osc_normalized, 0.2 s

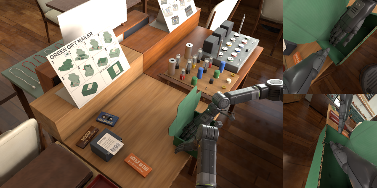R 523 -32 780, 3 8 -100, 29 95 9, 30, tips 56 104 74, 26 143 97, 4 155 100, -17 145 98, -40 123 86. L 458 140 846, -39 7 -92, -91 15 39, 29, tips 54 -104 75, 25 -144 97, 5 -153 102, -18 -145 97, -40 -123 85. Base. Camera 307 774 1858, 43 -56 -70, -79 -61 0

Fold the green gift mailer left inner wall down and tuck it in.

[-0.014, 0.070, -0.033, 0.028, -0.005, -0.027, 0.40, 0.000, 0.000, 0.000, 0.000, 0.000, 0.000, -0.003, -0.008, 0.003, 0.000, 0.000, 0.000, 0.000, 0.000, 0.000, -0.001, -0.010, 0.020, 0.015, 0.043, -0.017, 0.38, 0.017, 0.008, -0.003, 0.007, -0.008, -0.002, 0.000, 0.000, 0.000, 0.000, 0.000, 0.000, 0.000, 0.000, 0.000, 0.000, 0.000, 0.000]
